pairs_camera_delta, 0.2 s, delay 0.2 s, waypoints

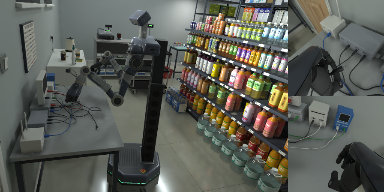R -470 -194 1957, -8 100 3, -99 -8 -8, 10, tips 17 29 106, 17 65 108, 7 44 74, -10 40 66, -22 39 60. L -509 39 1394, -40 79 47, 12 -46 88, 1, tips 19 -35 105, 19 -56 107, 6 -45 62, -10 -43 56, -22 -42 50. Base. Camera 752, 10 -92 -37

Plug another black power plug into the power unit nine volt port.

R: rotation rx=-0.1 ry=+0.2 rz=+0.1 grip=+1 thumb thumb_x=+0 thumb_y=-1 thumb_z=+0 index index_x=+0 index_y=+1 index_z=+0 middle middle_x=+0 middle_y=+0 middle_z=+0 ring ring_x=+0 ring_y=+0 ring_z=+0 little little_x=+0 little_y=+0 little_z=-1 | L: position x=+7 y=+58 z=-63 rotation rx=+2.0 ry=-9.4 rz=-5.0 grip=-1 thumb thumb_x=+1 thumb_y=-9 thumb_z=-4 index index_x=+1 index_y=+8 index_z=-4 middle middle_x=+0 middle_y=+0 middle_z=+0 ring ring_x=+0 ring_y=+1 ring_z=+0 little little_x=+1 little_y=+0 little_z=+0 | base forward=+0 left=+0 turn_left=+0.0
